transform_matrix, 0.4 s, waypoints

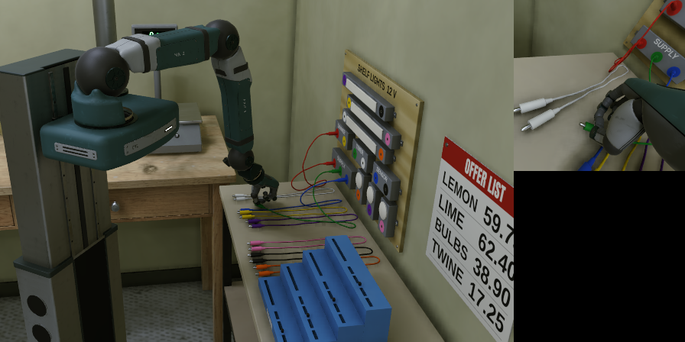R 233 510 5, -14 9 -99, 55 84 0, 0, tips 17 41 105, 21 50 107, 7 44 69. Base. Camera 879 -1002 854, -37 83 -41, 91 41 2
matrix: -0.824 0.550 -0.137 0.233 0.543 0.835 0.087 0.510 0.162 -0.003 -0.987 0.005; gripper: 0.000; thumb: 0.017 0.041 0.105; index: 0.021 0.050 0.107; middle: 0.007 0.044 0.069
base: 0.000 0.000 0.000

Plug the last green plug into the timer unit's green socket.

matrix: -0.824 0.550 -0.136 0.233 0.543 0.835 0.087 0.510 0.162 -0.002 -0.987 0.005; gripper: 0.011; thumb: 0.016 0.025 0.106; index: 0.019 0.069 0.108; middle: 0.007 0.044 0.073
